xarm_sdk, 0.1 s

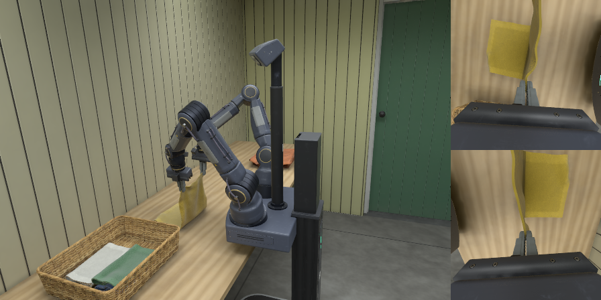R 405 -133 1027, 8 0 -100, 100 0 8, 2. L 411 79 1019, 8 -26 -96, -100 0 -8, 3. Base. Camera -350 1312 1612, 38 -88 -28, -92 -38 -5
right.set_servo_cartesian([405.4, -133.1, 1026.7, 175.3, 0.1, 90.2])
right.set_gripper_position(19)
left.set_servo_cartesian([411.5, 79.5, 1018.6, -175.0, -14.9, -91.4])
left.set_gripper_position(23)
base.move(0.0, 0.0, 0.0)

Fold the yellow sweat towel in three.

right.set_servo_cartesian([383.8, -133.3, 1007.1, 177.9, 0.4, 90.2])
right.set_gripper_position(0)
left.set_servo_cartesian([390.9, 79.6, 999.0, -177.9, -14.7, -90.6])
left.set_gripper_position(25)
base.move(-0.2, 0.1, 0.0)
